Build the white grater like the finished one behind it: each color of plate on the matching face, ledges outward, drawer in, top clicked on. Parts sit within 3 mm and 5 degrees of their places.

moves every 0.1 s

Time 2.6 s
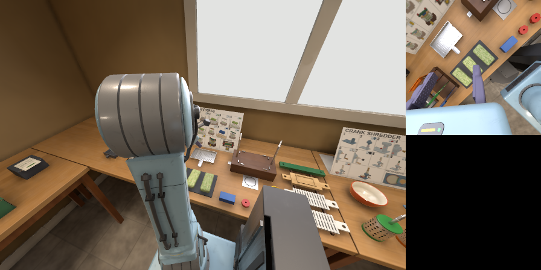C536 R494604375543585529560497420072e483518291 E427536

hold
B501500496
B502500487
B504500474
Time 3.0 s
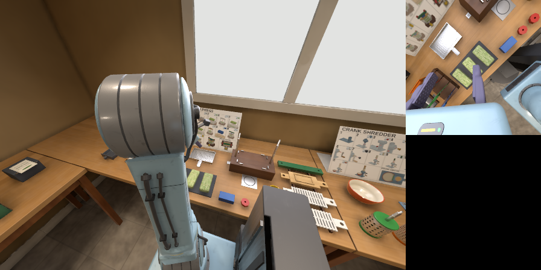C536 R494604375543585529560497420072e483518291 E427536

B507500460
B509500449
B511501440
B512502433
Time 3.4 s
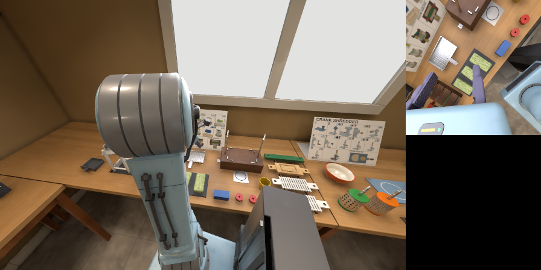C536 R494604375543585529560498420072e483518291 E427536

B513502428
B513502425
B513503426
B512504430
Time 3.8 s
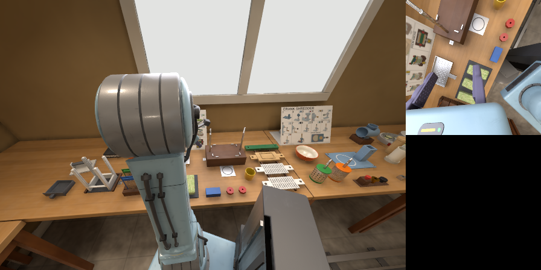C536 R494604375543585529560498420072e483518291 E427536

B511505433
B509505440
B508504450
B506503462
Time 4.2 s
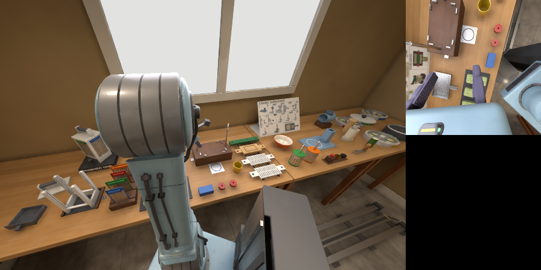C536 R494604375543585529560498420072e483518291 E427536

B502501474
B500500486
hold
hold
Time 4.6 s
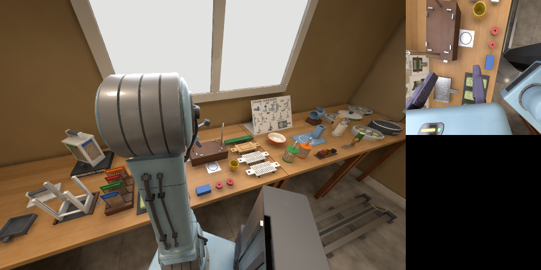C536 R494604375543585529560498420072e483518291 E427536

hold
hold
hold
E503500
E519502
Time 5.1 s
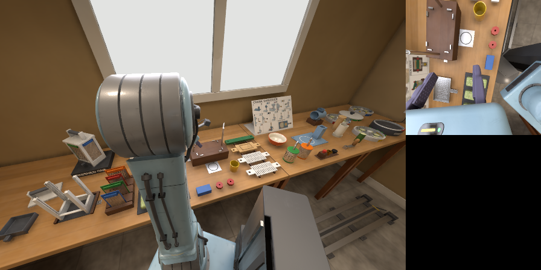C536 R496604375543585529559497419072e483518291 E428536

E548504
E583507
E613509
E631511
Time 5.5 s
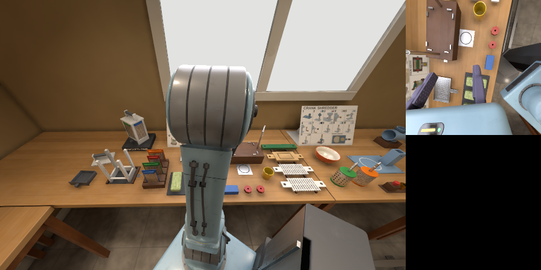C538 R547603368551585512527497404072e506518293 E449538

E635511
E624511
E600509
E566506
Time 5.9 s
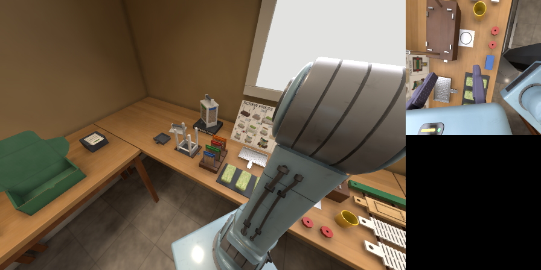C540 R608602326550585485476497403072e535517282 E478541

hold
hold
hold
hold
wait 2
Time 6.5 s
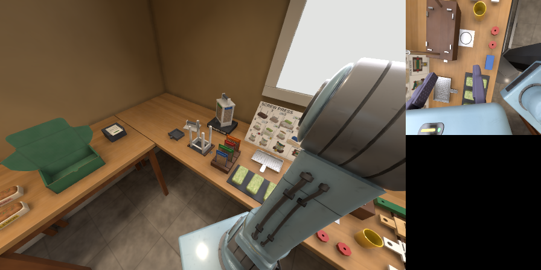C540 R615602318549585481468497405072e539517279 E483541

R491503511500501500460
R481506524500501501460
R473509535501502502460
R469510540501503502464
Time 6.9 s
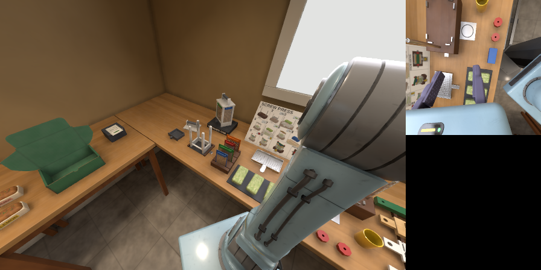C540 R608605327547586481466498406051e541517283 E483541

R465512545501504502500
R463513547501504502500
R463513547502505503500
R464512547502505503500
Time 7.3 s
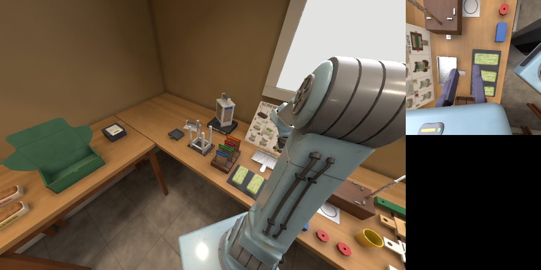C540 R592610347543588480460498408027e545519294 E483541

R464512547502505503500
R463512547502505503500
R463513547502505503500
R463513547502506503500e506516539
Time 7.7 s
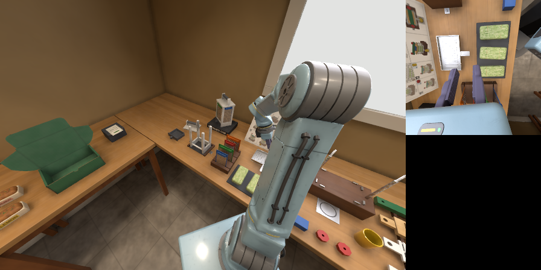C540 R575615367537590479453499412027e548524311 E483541

R464512547503505503500e504518538
R464512546503505502500e500520539
R464513546502504502500
R464512546502503502500
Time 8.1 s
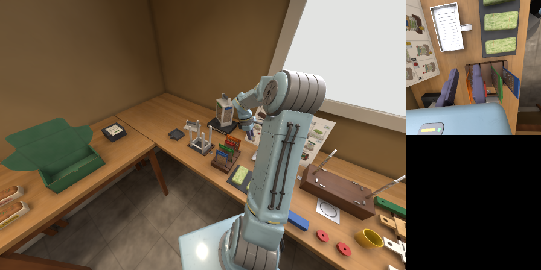C540 R559621388532592479447500415027e548533328 E483541

R466512544502503502500
R470510538501503501500
R477508530
R483506522
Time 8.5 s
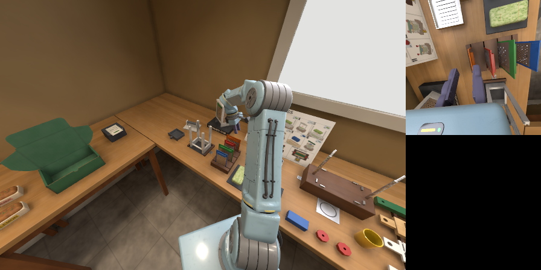C540 R546625404530593479443500418027e543543342 E483541

R492503511501500500500
hold
R500500500
hold
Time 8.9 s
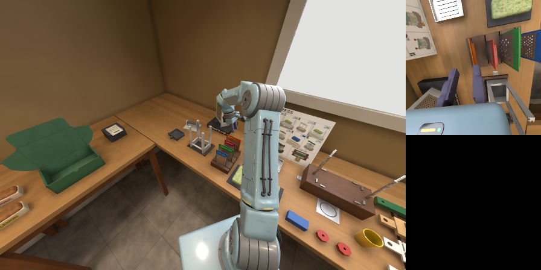C540 R543626407530593480443500418027e542545344 E483541

R500502499
R501512497
R501524494500500501500
R501530494
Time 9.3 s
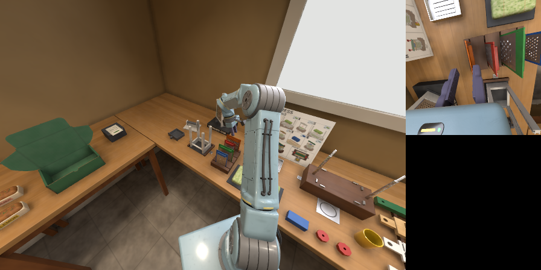C540 R544633406529593480443500418027e543546345 E483541

R502529495
R503524498
R504517500
R504510503501500500500
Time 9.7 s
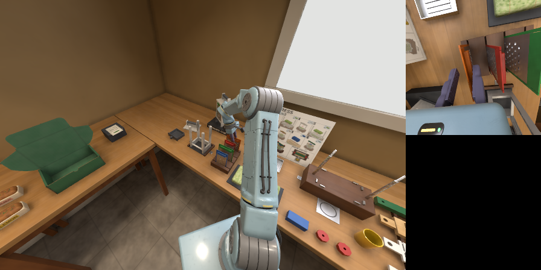C540 R545642405529594480443500418027e544550348 E483541

R504507505
R503504504
hold
R501499500
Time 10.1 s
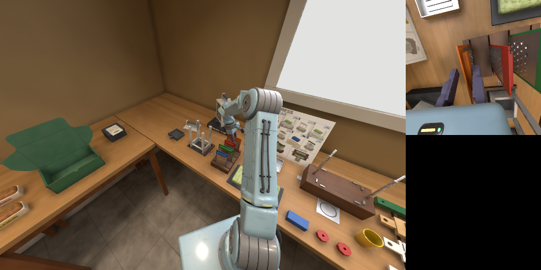C540 R546644406529594480443500418027e545551350 E483541

hold
R500500500500500500473
hold
hold
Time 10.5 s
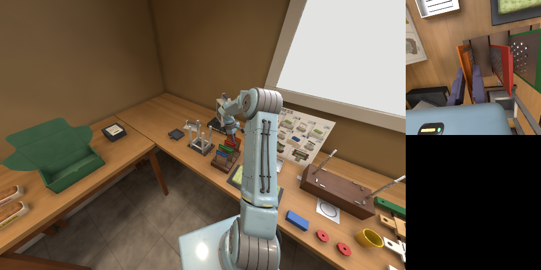C540 R546644406529594480443500418010e545551350 E483541

hold
hold
hold
R500498500
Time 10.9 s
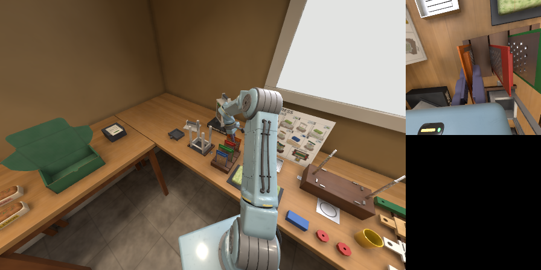C540 R546644406529594480443500418008e545551350 E483541

R500491500
R500482500
R500472500500502500500
R500465500500505500500e500489489
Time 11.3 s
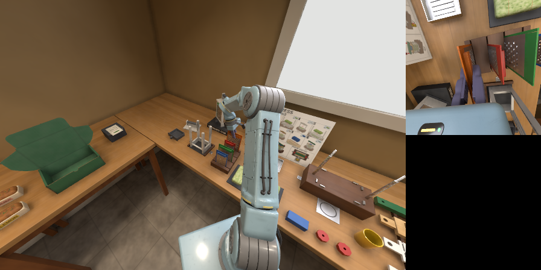C540 R546634406528594480441500419008e544548347 E483541

R499461500500515500500e500491491
R499461500500526500500
R498463501501531500500
R497469500501530500500
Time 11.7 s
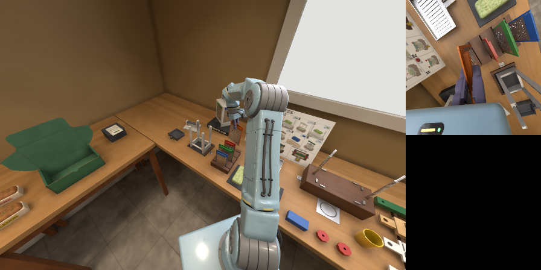C540 R546618406519594472415501447008e544545344 E483541

R497472500500530500500
R497473501500531501500
R497475501501530501500
R496476502501531500500
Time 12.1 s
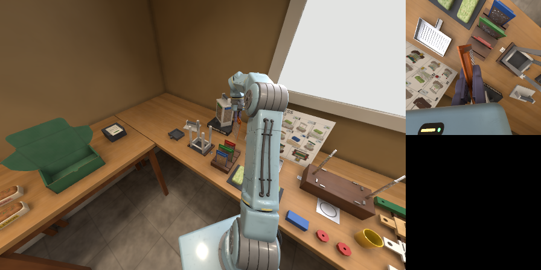C540 R544606407503594467400500491008e543544343 E483541

R493477504500531500500
R491478506500531500500
R489481507501530500500
R486483508501530500500
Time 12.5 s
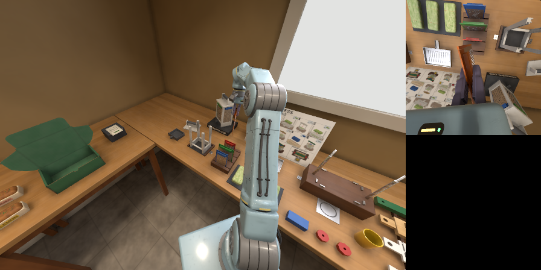C540 R541598409490595469405500532008e543544343 E483541

R483486510501531500500
R481489511501531499500
R480492512500530499500
R480495513500530500500
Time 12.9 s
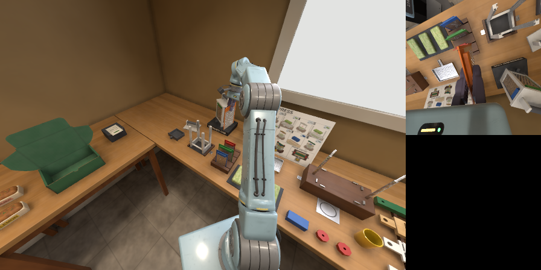C540 R531592414477595479434501575008e539544344 E483541

R479499513501531500500
R479499513501531499500
R479499513501531499500e490497497
R479501515501531500500e490497497
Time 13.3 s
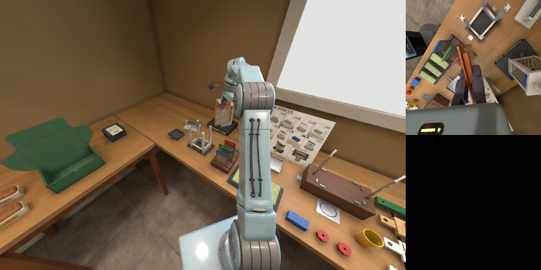C540 R522592420471595492476500597008e535543343 E483541

R479500514501531500500
R478499514500531499500
R478500515500531499500
R476500516500531499500
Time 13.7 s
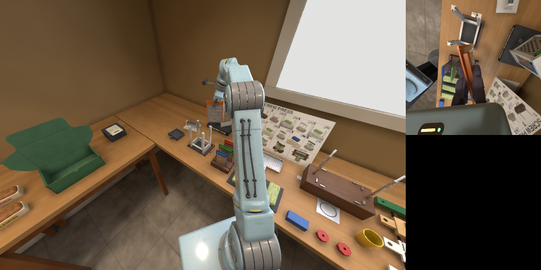C540 R512592427471596507523500597008e527543342 E483541

R473500517500530499500
R472501517501528500500
R475505515501522500500
R479507512500515500500
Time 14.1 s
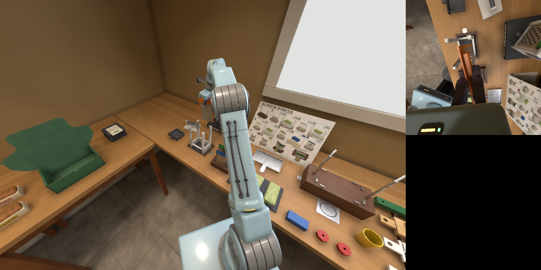C540 R502593433476596516555500584008e518545343 E483541

R487506507500507500500
hold
hold
hold
